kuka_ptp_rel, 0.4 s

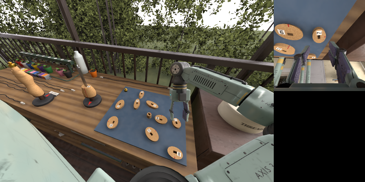R joints 45 108 -88 108 121 -114 -144, 589 9 75, -40 -31 -86, 50 -86 8, 54. Torso joints 568. Base. Camera 228 45 506, 64 40 -66, 53 -85 0

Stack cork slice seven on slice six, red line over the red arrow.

PTP_REL {A1 0.04, A2 -0.10, A3 -0.08, A4 0.09, A5 -0.12, A6 0.06, A7 0.02}
